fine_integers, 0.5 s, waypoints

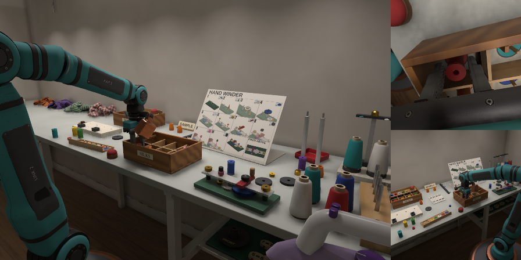R 415 233 852, 0 0 -100, 93 36 0, 37. Base. Camera 62 -814 1220, 51 82 -26, 85 -53 -1
41544,23333,85164,-17798,-25874,18,3662,0,0,0

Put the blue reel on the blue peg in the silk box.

42457,21983,92683,-17795,-25893,-10,3662,0,-16,-1
